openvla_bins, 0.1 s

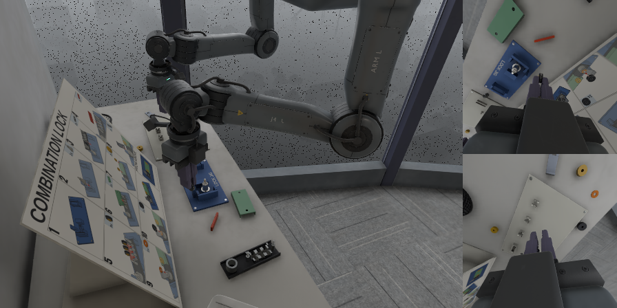R -220 -154 1046, -2 80 60, 50 -51 70, 11. L -102 63 742, -2 80 60, -62 47 -64, 6. Base. Camera 595, 2 -80 -60

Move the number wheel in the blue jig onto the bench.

128 128 128 128 128 128 29 130 139 125 128 128 128 0 128 128 128
